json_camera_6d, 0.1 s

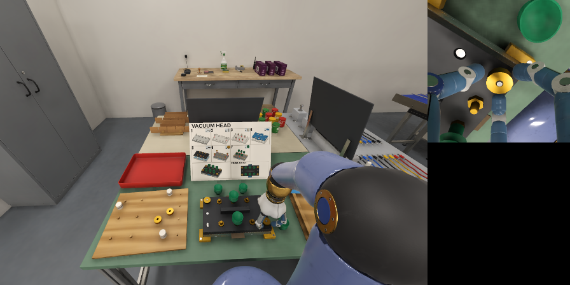R 200 297 619, 0 81 59, 11 59 -80, 36, tips 0 -26 147, 23 13 146, -22 13 147. Base. Head -3 36. Camera 664, 0 -81 -58
{"arm": {"position": [0.200, 0.297, 0.619], "rotation": [0.994, -0.067, 0.091, 0.113, 0.585, -0.803], "gripper": 0.036, "thumb": [0.000, -0.026, 0.147], "index": [0.023, 0.013, 0.146], "middle": [-0.022, 0.013, 0.147]}, "base": [0.000, 0.000, 0.000], "head": [-0.050, 0.624]}

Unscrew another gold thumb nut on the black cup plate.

{"arm": {"position": [0.200, 0.297, 0.618], "rotation": [0.993, -0.068, 0.092, 0.114, 0.586, -0.802], "gripper": 0.028, "thumb": [0.000, -0.021, 0.147], "index": [0.019, 0.011, 0.146], "middle": [-0.018, 0.010, 0.147]}, "base": [0.000, 0.000, 0.000], "head": [-0.050, 0.624]}
